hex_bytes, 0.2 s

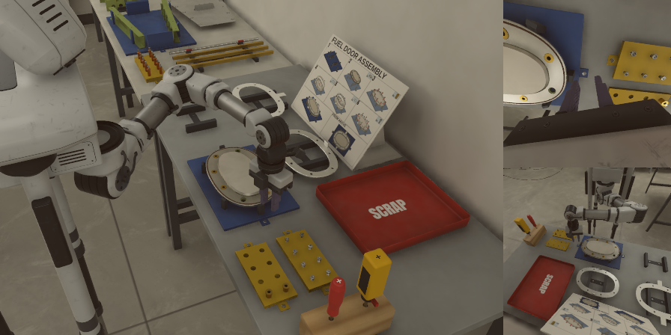R 55 860 942, 0 100 0, 69 0 -72, 29. Base. Camera 1788, 1 62 79, 100 -1 0

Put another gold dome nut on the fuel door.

6AD9D78048037FD727BD0800800800
